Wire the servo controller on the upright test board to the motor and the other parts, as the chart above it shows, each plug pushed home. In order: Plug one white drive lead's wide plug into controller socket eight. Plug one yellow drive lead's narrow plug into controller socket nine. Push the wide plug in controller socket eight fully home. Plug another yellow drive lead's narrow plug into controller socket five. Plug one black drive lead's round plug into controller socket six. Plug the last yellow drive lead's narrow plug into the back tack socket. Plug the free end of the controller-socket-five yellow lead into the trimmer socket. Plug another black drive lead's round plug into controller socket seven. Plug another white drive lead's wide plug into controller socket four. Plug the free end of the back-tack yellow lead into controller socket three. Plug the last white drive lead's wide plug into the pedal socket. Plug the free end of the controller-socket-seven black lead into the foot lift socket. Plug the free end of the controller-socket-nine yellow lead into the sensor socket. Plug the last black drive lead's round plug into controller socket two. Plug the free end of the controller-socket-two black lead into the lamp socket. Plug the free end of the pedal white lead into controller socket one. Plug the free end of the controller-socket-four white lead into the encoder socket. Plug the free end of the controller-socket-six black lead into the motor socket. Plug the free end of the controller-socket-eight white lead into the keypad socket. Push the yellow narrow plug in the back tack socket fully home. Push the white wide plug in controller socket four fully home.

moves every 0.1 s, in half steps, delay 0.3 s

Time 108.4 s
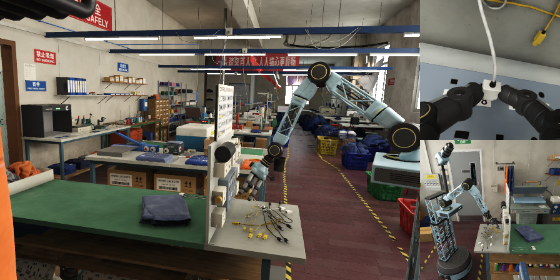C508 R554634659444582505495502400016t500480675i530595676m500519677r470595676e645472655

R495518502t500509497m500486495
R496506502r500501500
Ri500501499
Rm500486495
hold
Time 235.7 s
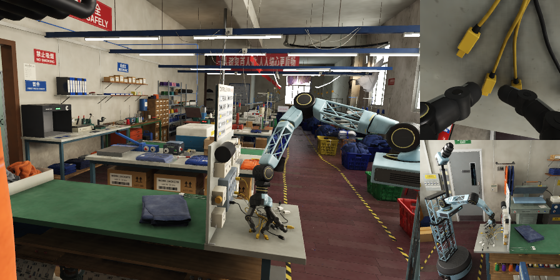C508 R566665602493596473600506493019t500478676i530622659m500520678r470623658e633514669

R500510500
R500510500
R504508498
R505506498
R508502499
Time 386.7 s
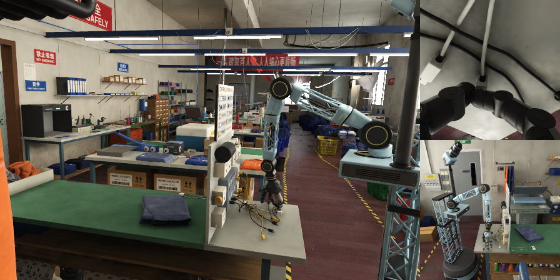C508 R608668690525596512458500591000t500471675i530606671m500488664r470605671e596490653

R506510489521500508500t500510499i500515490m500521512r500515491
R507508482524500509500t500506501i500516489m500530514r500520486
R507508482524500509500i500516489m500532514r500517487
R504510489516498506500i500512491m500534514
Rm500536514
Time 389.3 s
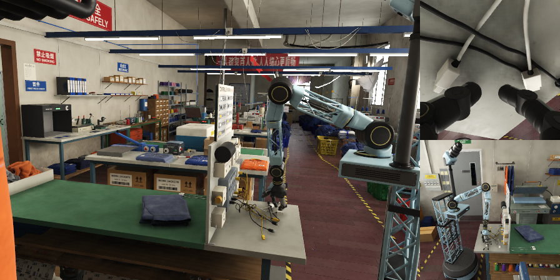C508 R610668685515594532460477588020t500477676i530622660m500520678r470625657e587494624

hold
hold
hold
R500494500
R500486500
R501474502500498500500
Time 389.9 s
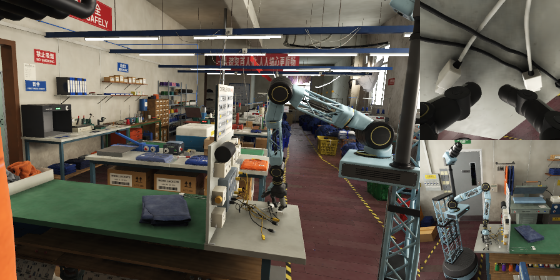C508 R610668685515594532459477588020t500477676i530622660m500520678r470625657e587494624

R504466505500494500500t500498500m500502500
R507468512500480500500t500496500m500504500
R511476519499464498500
R513486529498448496500
R514494537497436497500
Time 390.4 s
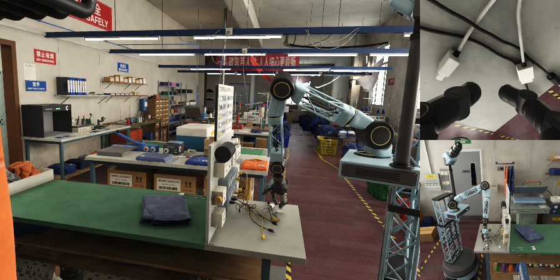C508 R610662685514594532456477587022t500477676i530622660m500521678r470625657e589489623

R505500537497440497500
R491500534499454498500
R472502525500472500500
R457504517500486500500
R460512513
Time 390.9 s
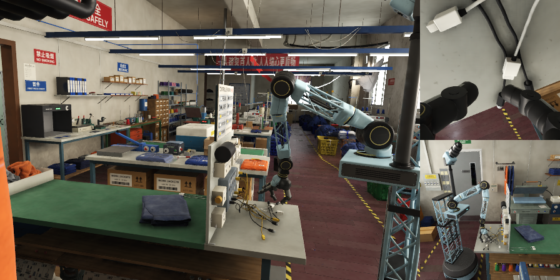C508 R611659695499594534417480553028t500474676i530622660m500524678r470625657e592487631

R473516508
R486516502
R495512502e491516495
R500508500e494510496
Re497504499
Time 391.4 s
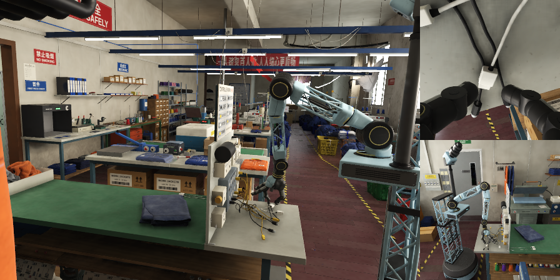C508 R603662697497594534414481547028t500473676i530622660m500524678r470625657e591490633

hold
hold
hold
R501502502498500496500
R499506503496500495500
R497510503495500493500
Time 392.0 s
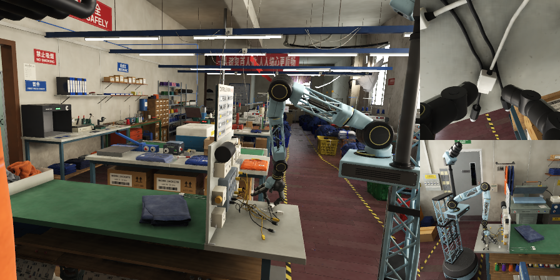C508 R603663697497594534414480547028t500473676i530622660m500524678r470625657e590491633

R497512503495500493500
R498512501496500495500
R501510502
R500510500
R499510498
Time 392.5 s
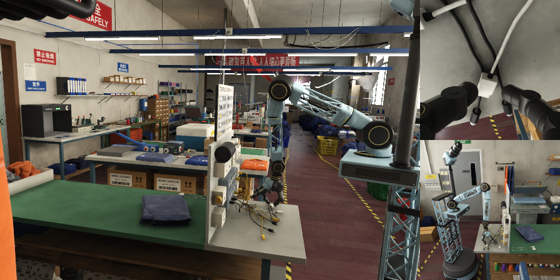C508 R603666698502595530413487548028t500473676i530622660m500524678r470625657e591491639

R500508500
R500506500
R500506500
R500506500
hold
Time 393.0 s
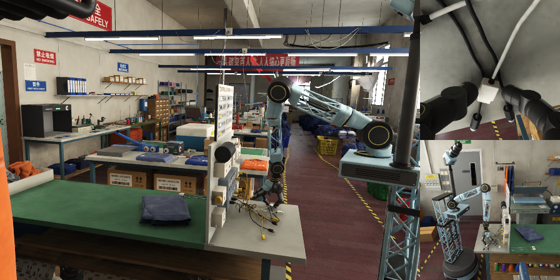C508 R602668698502595530413487548028t500473676i530622660m500524678r470625657e590493639

R500500500
hold
hold
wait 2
Rt500499500
hold
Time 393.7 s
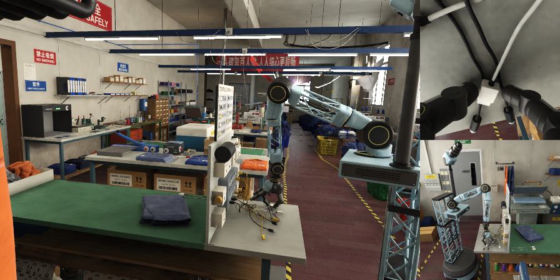C508 R602669698502595530413487548028t500474676i530622660m500524678r470625657e590494639

R503506501
R503512501t500501500i500503497m500498500
Rt500503501m500495500
R498510501
Rt500502501m500495500
Rt500501500m500494498r500499501
Rt500510497i500501499m500480492r500494505
Rt500519493i500497503m500469485r500493506
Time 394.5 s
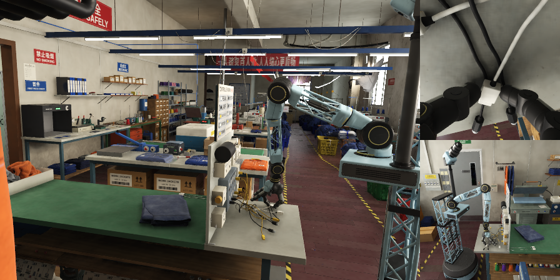C508 R603669697503596529413488548021t500477675i530621660m500521679r470625657e590494640

Rt500521491i500493505m500467483r500492506
Rt500521492i500492506m500468484r500492506
Ri500492506r500492506
R495506504i500492505r500492505
R495496504i500494504r500492505
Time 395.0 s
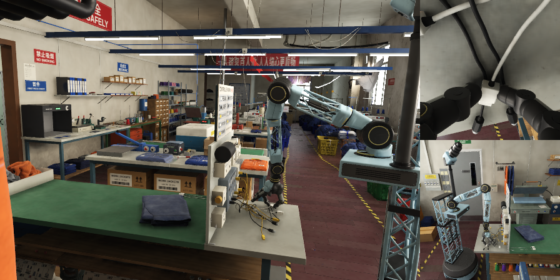C508 R603669697503596529413488548016t500478674i530615665m500518677r470617663e590494640

R497486503r500492505
R500474500t500518493i500495503m500471486r500492505
R502464499t500512496m500479491r500492505
R500458500t500508498m500486495r500491504
R500460500i500498501r500495502
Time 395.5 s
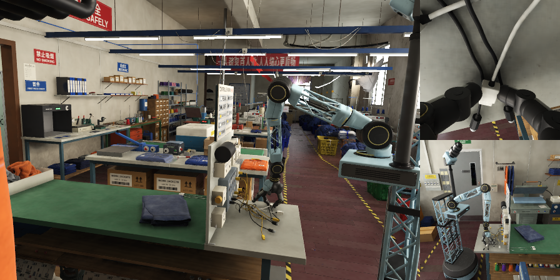C508 R603667698502595530413487548016t500478675i530606672m500518677r470603672e591491639

R500474500t500509497r500497501
R500490500r500498501
hold
hold
hold
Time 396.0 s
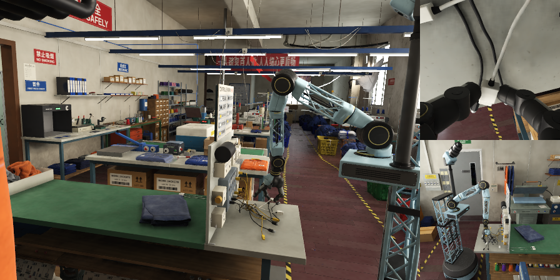C508 R603659698502595530413487548018t500477675i530601674m500518677r470595676e595483639

hold
R500490500
R500476500
R500458500
R503444501
R508440499499498498500
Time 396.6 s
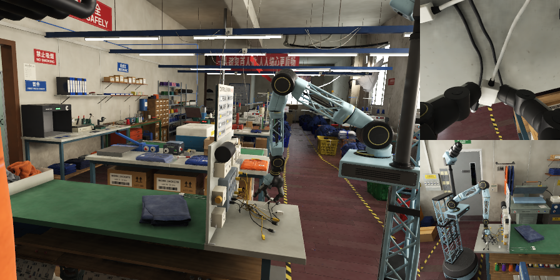C508 R602658698502595530413487548018t500477675i530601674m500518677r470594677e596483639

R513442494499496498500
R515450485499484498500
R512458473498466496500
R496464460499446494500t500511496i500499500m500484494r500501499
R478464455499432492500t500513495m500481492
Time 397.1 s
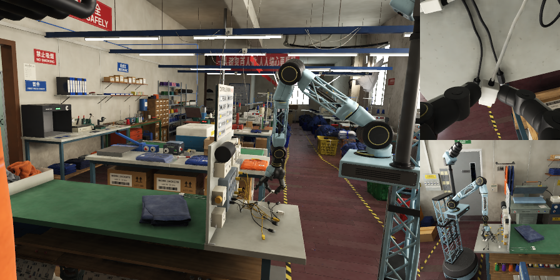C508 R604644697502595530413487547018t500477675i530601674m500518677r470594677e604469638

R463464451499424492500t500515494i500498500m500478490
R457462451500420491500t500517493i500497501m500474488
R449462454500420491500t500519492i500496502m500471486
R443464455500422491500t500521491i500496502m500468484
R441466465503428492500
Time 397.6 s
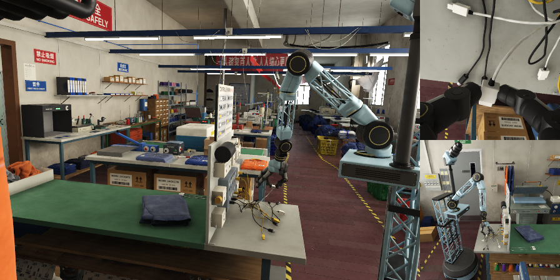C508 R599633686491596527401493490017t500478675i530599674m500518677r470595676e613456627

R440470467502436495500
R443472470503444497500
R451476478503452497500
R456480480501458497500
R460482483502460499500
